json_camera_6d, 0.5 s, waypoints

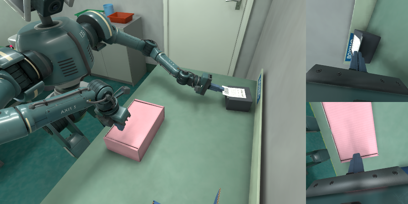R -124 97 687, 16 61 78, 90 23 -36, 0. L 359 -66 931, 95 30 -4, -19 69 70, 0. Base. Camera 676, -6 -75 -66
{"right": {"position": [-0.124, 0.097, 0.687], "rotation": [0.400, -0.759, 0.513, 0.903, 0.231, -0.363], "gripper": 0.000}, "left": {"position": [0.359, -0.066, 0.931], "rotation": [-0.234, 0.658, -0.716, -0.190, 0.692, 0.697], "gripper": 0.000}, "base": [0.000, 0.000, 0.000]}

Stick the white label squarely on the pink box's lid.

{"right": {"position": [-0.124, 0.096, 0.686], "rotation": [0.400, -0.759, 0.513, 0.903, 0.230, -0.363], "gripper": 0.000}, "left": {"position": [0.332, -0.117, 0.893], "rotation": [-0.234, 0.658, -0.716, -0.225, 0.679, 0.698], "gripper": 0.000}, "base": [0.000, 0.000, 0.000]}
